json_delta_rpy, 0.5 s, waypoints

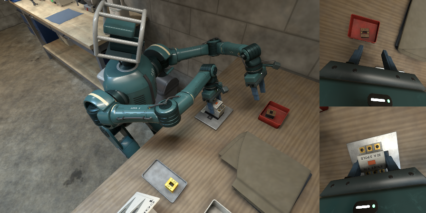R 424 164 58, 34 -5 -94, -14 -99 0, 58. L 581 272 142, 46 -6 -89, -14 -99 0, 54. Base. Camera 603 -494 796, -43 52 -74, 82 57 -7

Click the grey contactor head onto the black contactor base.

{"right": {"position": {"x": 2.1, "y": -0.1, "z": -16.4}, "rotation": {"roll": 0.1, "pitch": -0.1, "yaw": 0.1}, "grip": 0.44}, "left": {"position": {"x": -0.3, "y": 0.1, "z": 0.0}}}
